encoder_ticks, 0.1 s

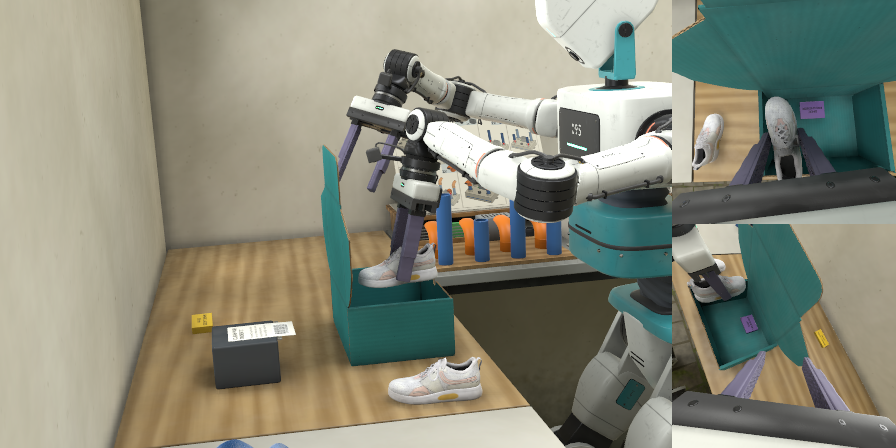R joints 101 48 -77 103 -92 79 -3, 553 -157 278, 47 27 -84, 80 -54 27, 68. L joints 84 27 -73 98 -108 101 72, 517 104 150, 25 3 -97, 10 -100 0, 50. Torso joints 304. Base. Camera 774 1655 568, -9 -97 -20, -99 11 -7
3201,2592,1167,3221,1000,2950,2013,68,3003,2350,1221,3162,820,3201,2872,50,304,0,0,2048

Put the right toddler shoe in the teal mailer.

3202,2604,1184,3167,1047,2958,1840,68,3018,2253,1202,3101,809,3189,2890,40,303,0,0,2048
